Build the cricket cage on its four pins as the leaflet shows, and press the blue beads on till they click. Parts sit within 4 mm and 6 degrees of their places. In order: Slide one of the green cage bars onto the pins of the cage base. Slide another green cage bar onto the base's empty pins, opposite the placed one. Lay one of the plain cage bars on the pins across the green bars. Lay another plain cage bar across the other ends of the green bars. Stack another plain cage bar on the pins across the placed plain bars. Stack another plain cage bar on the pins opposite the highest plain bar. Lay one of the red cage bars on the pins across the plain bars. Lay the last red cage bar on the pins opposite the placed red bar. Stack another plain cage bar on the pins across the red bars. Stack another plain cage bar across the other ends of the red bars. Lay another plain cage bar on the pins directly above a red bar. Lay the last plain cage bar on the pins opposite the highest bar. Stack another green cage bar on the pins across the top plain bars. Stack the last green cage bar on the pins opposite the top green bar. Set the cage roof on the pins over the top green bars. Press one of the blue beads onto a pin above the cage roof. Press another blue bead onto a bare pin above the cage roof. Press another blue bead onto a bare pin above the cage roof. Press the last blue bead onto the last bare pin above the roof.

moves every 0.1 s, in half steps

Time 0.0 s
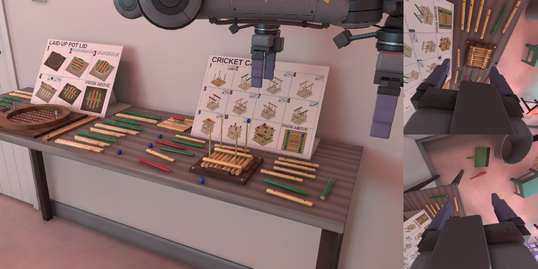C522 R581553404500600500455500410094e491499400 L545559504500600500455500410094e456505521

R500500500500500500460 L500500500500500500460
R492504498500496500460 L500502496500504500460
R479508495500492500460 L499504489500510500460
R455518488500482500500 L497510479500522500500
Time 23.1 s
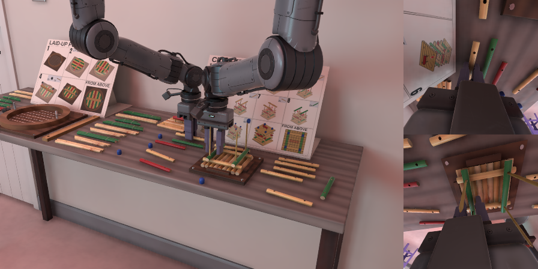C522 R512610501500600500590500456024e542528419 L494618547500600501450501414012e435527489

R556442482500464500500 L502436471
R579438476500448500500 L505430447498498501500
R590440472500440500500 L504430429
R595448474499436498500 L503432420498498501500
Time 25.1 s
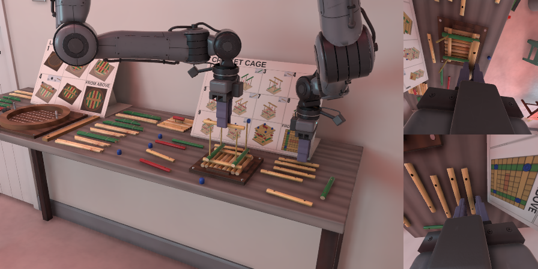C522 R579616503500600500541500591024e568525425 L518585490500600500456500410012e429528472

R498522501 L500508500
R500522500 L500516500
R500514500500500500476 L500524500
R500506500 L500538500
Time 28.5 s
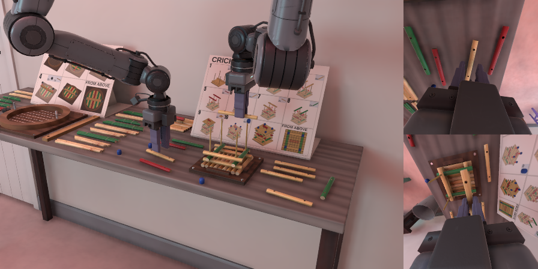C522 R530584506501600500544500590012e539528421 L471614514500600500436500423028e402522473

L498512501
R498502501
hold
hold
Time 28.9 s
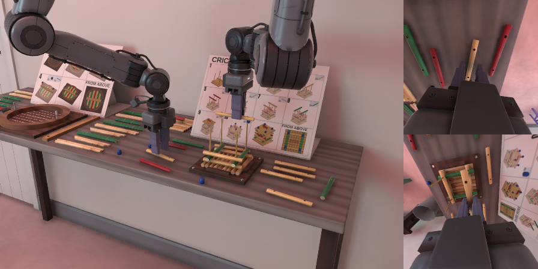C522 R529585507500600500544500590012e539528422 L471616514500600500436500423028e402522474

hold
hold
R500504500 L502512499
R500508500 L502522499
R501516502 L500522500
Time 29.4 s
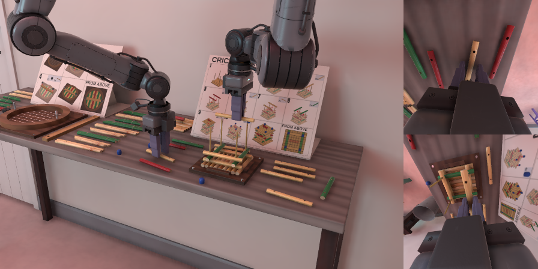C522 R529586507500600500544500590012e540528422 L471619513500600500436500423028e403522475

R501524502 L500514500500500500472
R502538499 L499506503
R500550500
R500558500
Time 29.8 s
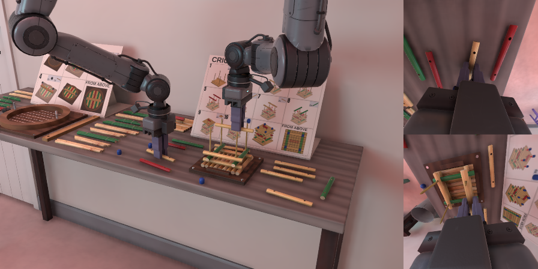C522 R529594507500600500544500590012e547528424 L471620514500600500436500423012e403522476

R500558500
R500558500
R500554500
R500536500
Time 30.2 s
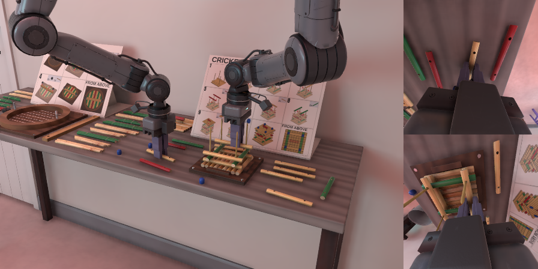C522 R529608507501600500544500590012e555527428 L471620514500600500436500423012e403522476

R500514500501500502512
R500504500
hold
hold
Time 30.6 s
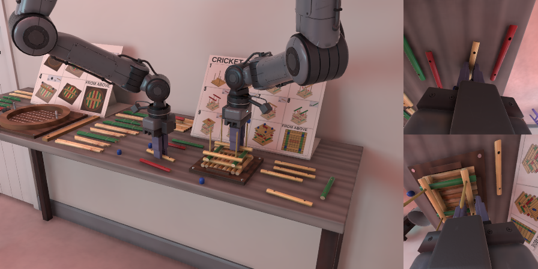C522 R529609507500600500544500590024e556527428 L471620514500600500436500423012e403522476

hold
hold
R499494498 L500488500
R502486499500500500504 L502472499
R507478496 L509450495500492500500
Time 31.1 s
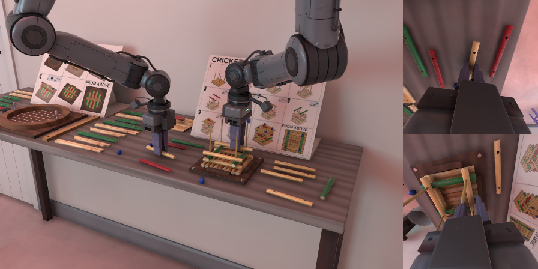C522 R529607507500600500544500590024e555527427 L471616514500600500437500422012e402522475

R517474493 L519432494500480500500
R536486482 L533424489501460502500
R554502474499502498500 L545422486501444502500
R566512470 L552426482498438501500
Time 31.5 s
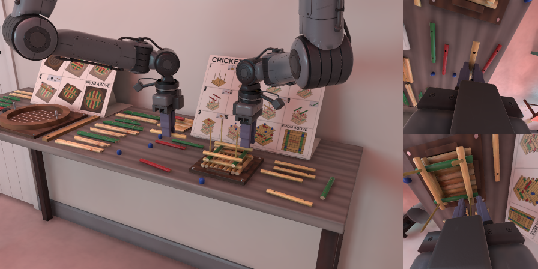C522 R537605503500600500545500589028e556527422 L477601511500600500460500408012e407523463

R566514470500502500500 L555430483498438501500
R566514470 L561440482500436500500
R566516470500502500500 L567450481500436500500
R567516469500502500500 L571462479500438500500
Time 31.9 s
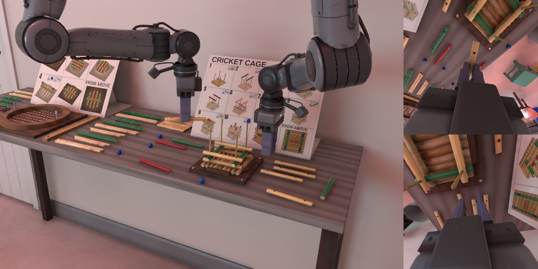C522 R553609496500600500546500589028e562526416 L493587507500600500514500401012e415524460

R567514469500502500500 L578474475500438500500
R564514471 L581486473500438500500
R558514472500502500500 L586494473500438500500
R546518479 L590498472500438500500
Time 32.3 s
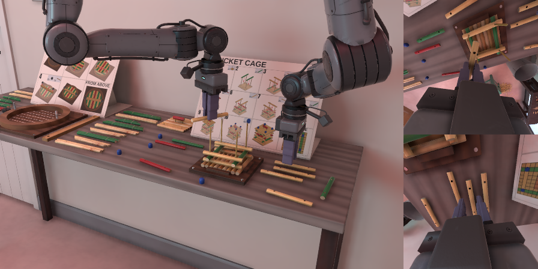C522 R565611490500600500547500588028e568524411 L509584502499600500553500415012e424527470

R530524488 L590500472500438500500
R513522495 L584500474499440498500
R503514498 L576500476499446498500
R499508498 L554504481500462500500
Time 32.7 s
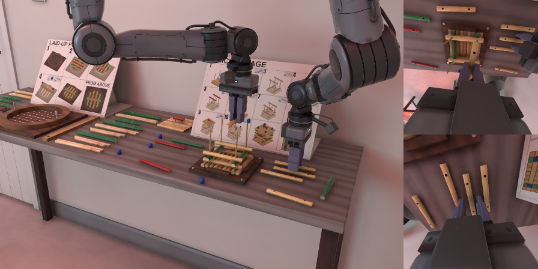C522 R569616488500600500548500588028e571523411 L529584495499600500587500450012e439528476

L529508491502478499500
L510506497
hold
hold
hold
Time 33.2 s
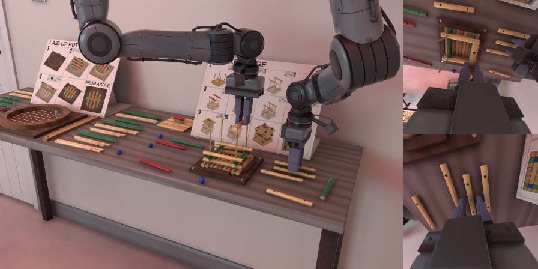C522 R569616488500600500548500588028e571523411 L531585494500600500590500456012e443528477

R500512500 L500504500
R500522500 L500510500498500501500
R500520500 L501516502
R501514502500500500472 L502524499
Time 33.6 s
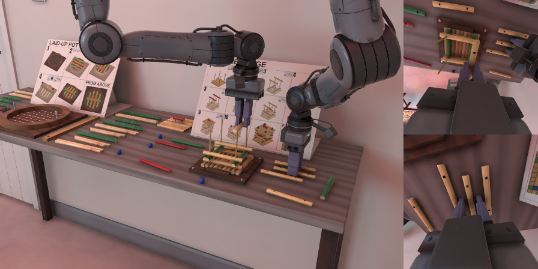C522 R569619488500600500548500588028e571523412 L531587495500600500590500456012e443527476

R500508500 L499546498
L500566500
L500574500
L500568500
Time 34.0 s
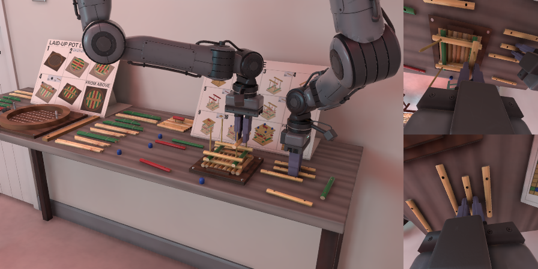C522 R569621488500600500548500588012e572523412 L531598494499600499590501456012e446527475

L500544500
L500518500502500499512
L500504500
hold
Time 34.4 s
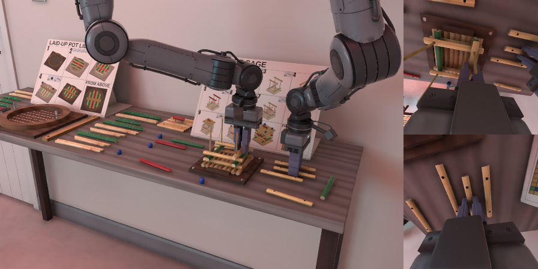C522 R569621488500600500548500588012e572523412 L531606494500600500590500456012e447527474

hold
hold
hold
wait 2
R500488500 L498486501
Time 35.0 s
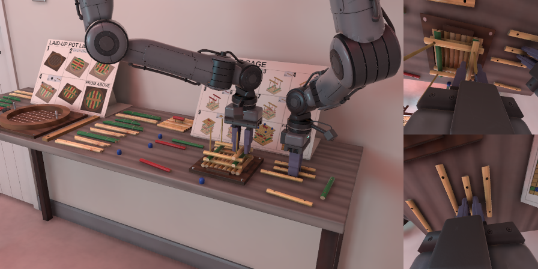C522 R569621488500600500548500588012e572523412 L531606494500600500590500456024e447527474

R498472501500502500500 L491470505500502500504
R490448503500510500500e470508483 L465462515500520500500
R479428507500520500500 L436458529500540500500
R462420510498538501500 L411460541498554501500
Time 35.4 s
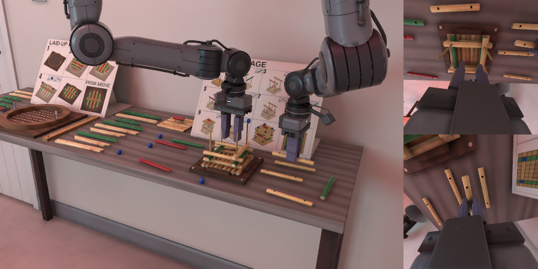C522 R566607489500600501558500582012e565525409 L522597499500600500579500438028e438528475

R452416513498554501500 L401464544498560501500
R446418514499562498500 L397466546500562500500
R442426514499564498500 L396468547500564500500
R434438517498564501500 L401476549500566500500
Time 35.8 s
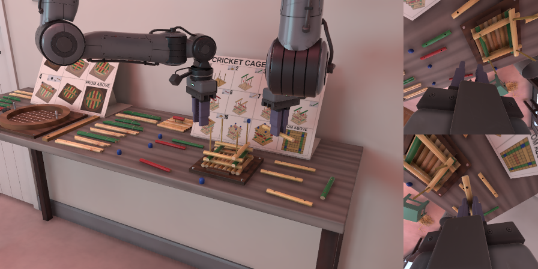C522 R556592492500600501585500552012e543527408 L502590508501600500547499412028e422527467

R425452522498562501500 L406488553501566502500
R415470525500562500500 L418512558501566502500
R409482526500562500500 L436536561500566500500
R405492526500562500500 L453562563500566500500
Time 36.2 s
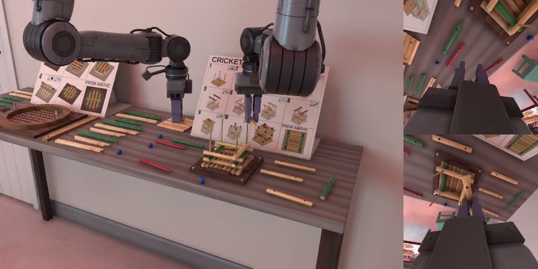C522 R535584497500600500600500501012e539527409 L483594522500600499491499400028e420525460

R401498528500562500500 L466580565501564502500
R407500527500558500500 L475586562501560502500
R419500523501550502500 L481578552500552500500
R446504514501534502500 L487560530501530497500
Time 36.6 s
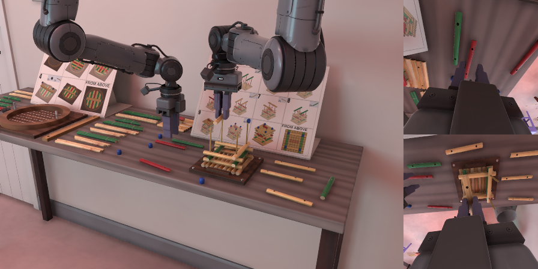C522 R516584503500600500592500461012e543528416 L477612534499600500451499413028e417526478

R472508507501518502500 L494538510
R489508501500508500500 L500518500500500500500
L502506499
hold
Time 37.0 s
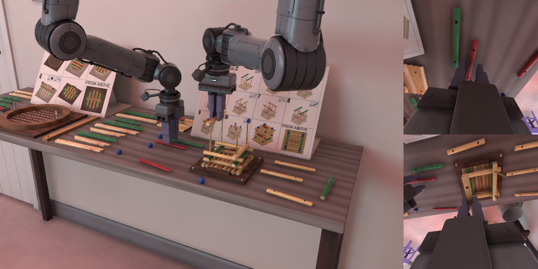C522 R513585503500600500590500456012e543528418 L477616535500600500450500414028e417526482

hold
R500504500 L500510500
R500508500501500502500 L500522500
R502516499 L500522500
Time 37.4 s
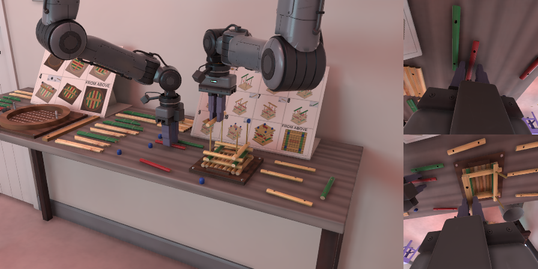C522 R513586503500600500590501456012e543528418 L477619535500600500450500413028e417526484

R502526499 L500514500500500500472
R500546500 L500506500
R500564500
R500572500
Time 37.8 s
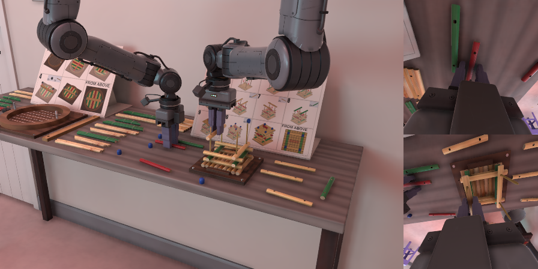C522 R514598503500600500590500456012e545528420 L477620535500600500450500413025e417526484

R500570500
R500546500
R499518498500500500512
R500504500
